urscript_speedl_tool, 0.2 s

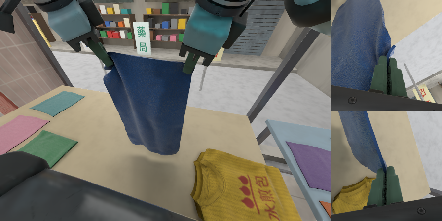R 52 94 253, -10 85 51, 35 -45 82, 3. L -153 95 305, 14 88 45, -44 -35 83, 3. Base. Head 15 42. Camera 1401, 0 67 74, 100 0 0

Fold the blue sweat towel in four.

speedl(in_tool([0.000, 0.000, 0.000, 0.00, 0.00, 0.00]), a=5) # right
rq_move(254) # right
speedl(in_tool([0.000, 0.000, 0.000, 0.00, 0.00, 0.00]), a=5) # left
rq_move(243) # left
set_base([-0.035, 0.091, -0.01])
set_head([0.00, 0.00])
